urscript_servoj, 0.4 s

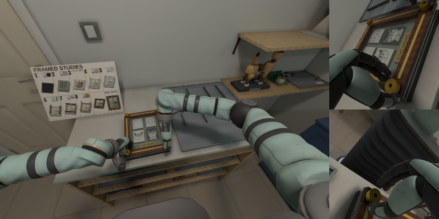R joints 67 35 -69 82 146 -116 -70, 390 -91 68, -1 1 -100, -97 22 1, 32, tips 12 17 105, 21 62 105, 5 62 105. L joints 54 52 -72 128 52 -81 88, 382 88 65, -1 0 -100, -88 47 1, 32, tips 13 -17 105, 20 -62 106, 5 -61 105. Torso joints 310. Base. Head -12 42. Camera 107 -15 591, 68 -15 -72, -20 -98 1
servoj([1.1660, 0.6085, -1.2074, 1.4350, 2.5513, -2.0261, -1.2250]) # right
rq_move(153) # right
set_thumb([0.012, 0.017, 0.105]) # right
set_index([0.021, 0.062, 0.105]) # right
set_middle([0.005, 0.062, 0.105]) # right
servoj([0.9386, 0.9117, -1.2607, 2.2393, 0.9138, -1.4130, 1.5360]) # left
rq_move(153) # left
set_thumb([0.013, -0.017, 0.105]) # left
set_index([0.020, -0.062, 0.106]) # left
set_middle([0.005, -0.061, 0.105]) # left
set_torso([0.310])
set_base([0.000, 0.000, 0.0000])
set_head([-0.2012, 0.7417])

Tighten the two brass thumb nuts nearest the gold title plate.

servoj([1.2739, 0.4675, -1.3448, 1.3857, 2.6367, -2.4009, -1.5038]) # right
rq_move(151) # right
set_thumb([0.013, 0.017, 0.105]) # right
set_index([0.020, 0.062, 0.105]) # right
set_middle([0.005, 0.063, 0.105]) # right
servoj([0.8497, 0.6334, -1.1832, 2.1808, 1.1511, -2.2948, 2.4926]) # left
rq_move(152) # left
set_thumb([0.013, -0.016, 0.105]) # left
set_base([0.000, 0.000, 0.0002])
